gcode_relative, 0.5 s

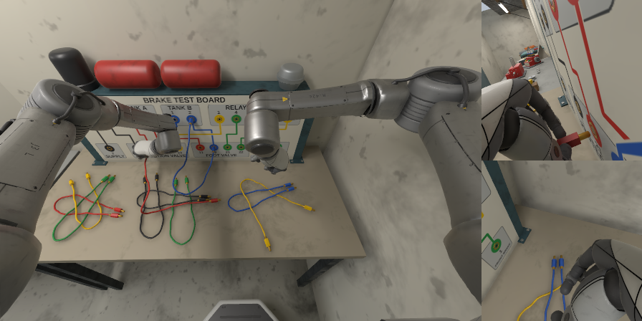R 553 -79 242, 44 35 -83, 0 -92 -39, 12, tips 17 31 122, 18 72 124, 7 47 80, -11 44 71. L 740 419 94, 34 28 -90, 2 -96 -29, 0, tips 18 -39 123, 19 -62 124, 7 -49 67, -11 -47 60. Base. Head -1 47. Camera 137 0 703, 68 -1 -74, -1 -100 0

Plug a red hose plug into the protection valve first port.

T1 G91 G1 X0.0 Y0.0 Z0.0 A0.0 B0.0 C0.0 S11.6
T2 G91 G1 X7.8 Y-0.6 Z2.3 A0.0 B0.0 C0.0 S0.0
T2 M100 (ring) 0.0 1.1 0.7
